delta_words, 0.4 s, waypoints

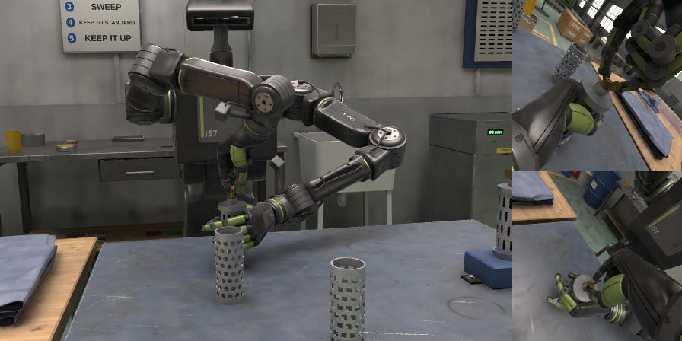R -51 221 1040, -4 100 4, -61 -6 79, 7, tips 15 31 124, 15 62 125, 7 43 75, -10 40 66, -21 39 59. L -97 306 1038, -98 21 -6, -6 0 100, 0, tips 23 -46 117, 25 -77 128, 5 -42 104, -12 -53 116, -28 -104 102. Base. Camera 394, 0 18 98, 100 1 0

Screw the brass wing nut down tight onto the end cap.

R right 1 up 13 ccw 55 open 1t500500500i500500501m500500499r500500500l501500500 L right 1 down 5 away 3 tipaway 1t499489495i500503500m500503497r500502500l500500500 B500500500
